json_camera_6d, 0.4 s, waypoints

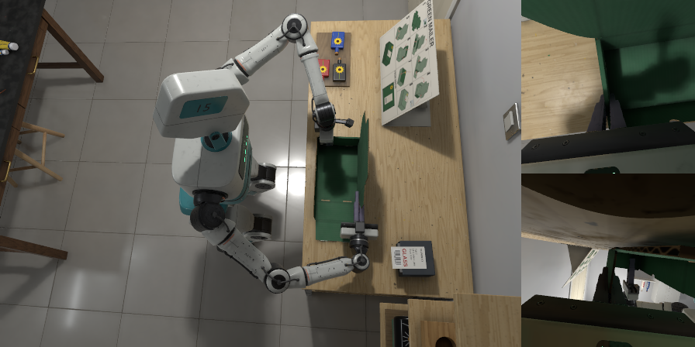R 369 82 1570, 10 -90 43, -99 -5 13, 2. L 275 -130 1675, 21 31 93, -8 95 -30, 9. Base. Camera 1606, -11 -31 -94
{"right": {"position": [0.369, 0.082, 1.570], "rotation": [0.100, 0.440, 0.893, -0.990, -0.046, 0.134], "gripper": 0.002}, "left": {"position": [0.275, -0.130, 1.675], "rotation": [0.973, 0.011, -0.228, -0.082, 0.950, -0.302], "gripper": 0.009}, "base": [0.000, 0.000, 0.000]}

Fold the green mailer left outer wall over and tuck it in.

{"right": {"position": [0.369, 0.082, 1.570], "rotation": [0.094, 0.443, 0.891, -0.991, -0.046, 0.127], "gripper": 0.000}, "left": {"position": [0.278, -0.123, 1.696], "rotation": [0.973, 0.008, -0.232, -0.080, 0.949, -0.305], "gripper": 0.007}, "base": [0.000, 0.000, 0.000]}
